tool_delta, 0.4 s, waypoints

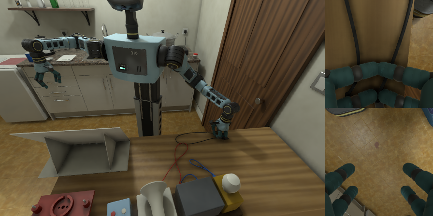R -686 437 811, -1 100 0, -49 -1 -87, 64, tips 19 -40 131, 19 40 131, -19 40 131, -19 -39 131. L 357 703 629, -14 99 -2, -13 0 99, 0, tips 19 4 110, 19 -7 110, -19 -10 107, -19 7 107. Base. Camera 697, 1 61 79, 100 -2 0

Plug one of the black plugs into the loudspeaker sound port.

R501500500501501499501t500500500i500500500m500501500r500500500 L502500483t500495497i500507496m500503499r500497499 B500500500
